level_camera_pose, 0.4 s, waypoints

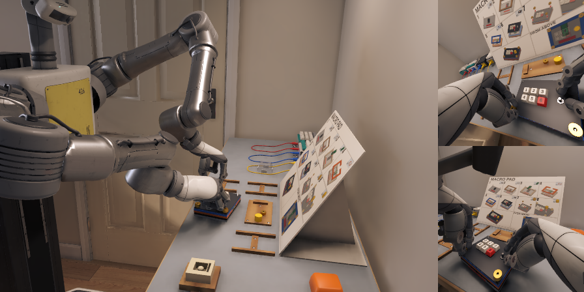R -4 436 866, 25 80 54, 97 -24 -9, 5, tips 17 40 134, 26 61 135, 7 62 135, -11 44 71. L -9 436 983, -1 100 0, -91 -1 -41, 5, tips 17 -39 134, 25 -59 135, 6 -62 135, -11 -45 62. Base. Camera 481, 1 30 95, 100 -2 0
R499609466525580554597476491005t500500500i500500500m500500500r500500500 L498609496499600500409499459005t500500500i500500500m500500500r500500500 B500500500

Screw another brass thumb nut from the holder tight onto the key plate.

R499613466524581554597478490031t496479503m500508505 L498609496499600501409499541000t501479492i498509496m500512494r500498499
